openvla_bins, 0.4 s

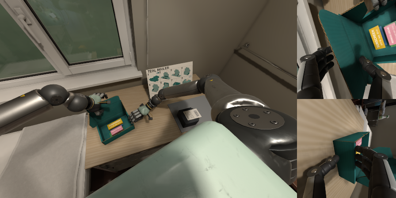R -111 160 790, -73 67 13, -43 -31 -85, 40, tips 0 -28 145, 23 30 147, 0 30 147, -23 29 147. L -292 32 659, 0 7 100, 0 100 -7, 67, tips 0 43 145, 23 -41 147, 0 -42 146, -23 -41 147. Base. Head -30 52. Camera 778, 0 -61 -79

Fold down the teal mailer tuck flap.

128 128 128 128 128 128 49 128 128 128 128 126 128 128 126 128 128 126 128 127 129 129 137 128 128 135 128 128 128 128 128 128 128 128 128 128 128 128 128 128 128 128 128
